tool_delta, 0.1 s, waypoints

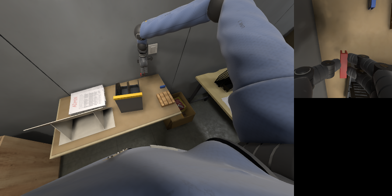R -35 646 717, 0 100 -1, 20 0 -98, 8, tips 0 -14 175, 15 16 178, -15 16 177. Base. Head -5 56. Camera 1729, 0 83 55, 100 0 0

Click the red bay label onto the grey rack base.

R463505499501500498492t500531481i500474487m500475488 B500500500
